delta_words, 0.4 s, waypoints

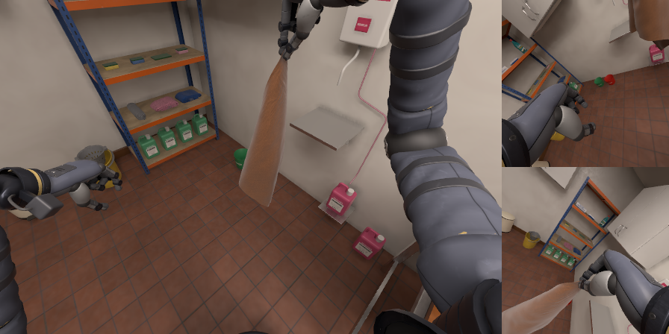R 64 111 421, -20 93 31, -51 -37 77, 0, tips 14 41 125, 17 51 126, 6 45 62, -10 43 56, -22 42 51. L -325 379 286, 5 98 17, -26 17 -95, 20, tips 15 -22 124, 15 -72 126, 6 -43 74, -10 -40 66, -21 -39 59. Base. Head -15 45. Camera 696, 0 71 71, 100 0 0

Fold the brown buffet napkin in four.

R right 2 away 1 tipaway 0t501514495i502487495m500500500r500500500l501499500 L right 2 tipaway 0 close 1t500500500i500500500m500500500r500500500l500500500 B610487357 E501500
